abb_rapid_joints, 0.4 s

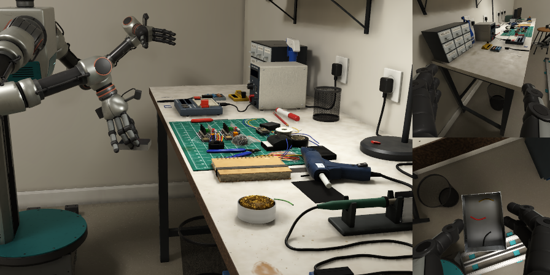R joints -35 61 40 129 -122 83 -57, 398 -490 749, 44 -12 -89, -26 -97 0, 59, tips 0 -36 145, 23 48 147, 0 41 147, -23 103 129. L joints 26 39 13 98 -80 83 -145, 566 327 971, 49 -83 -27, -87 -46 -17, 126, tips 0 76 145, 23 -74 147, 0 -74 147, -23 -74 147. Torso joints 521. Base. Camera 336 -1964 1163, 18 95 -27, 98 -19 1
T_ROB_R: MoveAbsJ [-35.0,61.5,40.2,128.7,-122.0,82.7,-57.2], vmax, fine, tool0;
T_ROB_R: g_MoveTo 59.4;
T_ROB_R: Set_thumb [0.0,-35.8,145.2];
T_ROB_R: Set_index [23.0,48.3,146.9];
T_ROB_R: Set_middle [0.0,41.3,146.8];
T_ROB_R: Set_ring [-23.0,102.9,128.6];
T_ROB_L: MoveAbsJ [25.5,39.4,13.4,97.7,-80.4,82.9,-145.5], vmax, fine, tool0;
T_ROB_L: g_MoveTo 126.1;
T_ROB_L: Set_thumb [0.0,75.8,144.9];
T_ROB_L: Set_index [23.0,-74.1,146.5];
T_ROB_L: Set_middle [0.0,-74.1,146.5];
T_ROB_L: Set_ring [-23.0,-74.1,146.5];
Set_torso [521.2];
Set_base [0.0,0.0,0.0];

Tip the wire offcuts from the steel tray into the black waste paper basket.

T_ROB_R: MoveAbsJ [-34.7,61.8,40.9,128.9,-121.4,83.5,-57.1], vmax, fine, tool0;
T_ROB_R: g_MoveTo 44.4;
T_ROB_R: Set_thumb [0.0,-29.1,143.9];
T_ROB_R: Set_index [23.0,48.7,146.9];
T_ROB_R: Set_middle [0.0,31.3,145.9];
T_ROB_R: Set_ring [-23.0,102.3,129.0];
T_ROB_L: MoveAbsJ [26.2,39.6,13.2,97.7,-80.4,83.0,-144.9], vmax, fine, tool0;
Set_torso [478.6];
Set_base [0.0,-0.1,0.0];
